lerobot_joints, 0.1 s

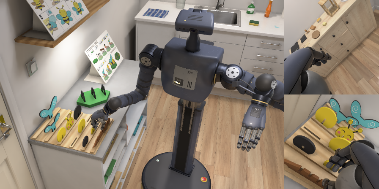R joints -12 13 11 126 -21 -102 63, 350 -414 93, 0 -1 -100, 23 -97 1, 22, tips 15 28 124, 22 65 126, 4 65 126, -12 66 122, -28 68 109. L joints 56 79 -17 125 83 -98 38, 423 358 457, 0 0 -100, -100 0 0, 96, tips 15 12 123, 21 -106 124, 4 -106 125, -13 -107 122, -28 -104 102. Torso joints 790. Base. Camera 1286 347 1223, -71 -36 -60, -46 89 2
{"right_j1.pos": -12.0, "right_j2.pos": 12.8, "right_j3.pos": 10.9, "right_j4.pos": 125.7, "right_j5.pos": -20.8, "right_j6.pos": -101.5, "right_j7.pos": 63.5, "right_grip.pos": 23, "right_thumb_x.pos": 15.0, "right_thumb_y.pos": 28.4, "right_thumb_z.pos": 124.4, "right_index_x.pos": 21.5, "right_index_y.pos": 65.2, "right_index_z.pos": 125.6, "right_middle_x.pos": 3.8, "right_middle_y.pos": 65.2, "right_middle_z.pos": 125.6, "right_ring_x.pos": -12.3, "right_ring_y.pos": 65.8, "right_ring_z.pos": 121.7, "right_little_x.pos": -28.0, "right_little_y.pos": 67.6, "right_little_z.pos": 108.7, "left_j1.pos": 56.0, "left_j2.pos": 78.8, "left_j3.pos": -17.2, "left_j4.pos": 125.2, "left_j5.pos": 82.5, "left_j6.pos": -97.9, "left_j7.pos": 38.2, "left_grip.pos": 100, "left_thumb_x.pos": 15.1, "left_thumb_y.pos": 12.0, "left_thumb_z.pos": 123.1, "left_index_x.pos": 21.1, "left_index_y.pos": -105.7, "left_index_z.pos": 124.2, "left_middle_x.pos": 4.0, "left_middle_y.pos": -106.2, "left_middle_z.pos": 125.3, "left_ring_x.pos": -12.5, "left_ring_y.pos": -106.9, "left_ring_z.pos": 121.5, "left_little_x.pos": -28.1, "left_little_y.pos": -104.4, "left_little_z.pos": 102.2, "t1.pos": 790.4, "forward.pos": 0.0, "left.pos": 0.0, "turn_left.pos": 0.0}

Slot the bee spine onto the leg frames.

{"right_j1.pos": -10.9, "right_j2.pos": 11.9, "right_j3.pos": 9.8, "right_j4.pos": 123.0, "right_j5.pos": -21.6, "right_j6.pos": -100.5, "right_j7.pos": 65.4, "right_grip.pos": 23, "right_thumb_x.pos": 15.0, "right_thumb_y.pos": 28.9, "right_thumb_z.pos": 124.4, "right_index_x.pos": 21.4, "right_index_y.pos": 64.6, "right_index_z.pos": 125.6, "right_middle_x.pos": 3.8, "right_middle_y.pos": 65.3, "right_middle_z.pos": 125.6, "right_ring_x.pos": -12.3, "right_ring_y.pos": 65.3, "right_ring_z.pos": 121.6, "right_little_x.pos": -28.0, "right_little_y.pos": 67.4, "right_little_z.pos": 108.7, "left_j1.pos": 56.2, "left_j2.pos": 78.7, "left_j3.pos": -17.1, "left_j4.pos": 125.3, "left_j5.pos": 82.6, "left_j6.pos": -98.1, "left_j7.pos": 38.3, "left_grip.pos": 100, "left_thumb_x.pos": 15.1, "left_thumb_y.pos": 12.0, "left_thumb_z.pos": 123.1, "left_index_x.pos": 21.1, "left_index_y.pos": -105.7, "left_index_z.pos": 124.2, "left_middle_x.pos": 4.0, "left_middle_y.pos": -106.2, "left_middle_z.pos": 125.3, "left_ring_x.pos": -12.5, "left_ring_y.pos": -106.9, "left_ring_z.pos": 121.5, "left_little_x.pos": -28.1, "left_little_y.pos": -104.4, "left_little_z.pos": 102.2, "t1.pos": 789.9, "forward.pos": 0.0, "left.pos": 0.0, "turn_left.pos": 0.0}
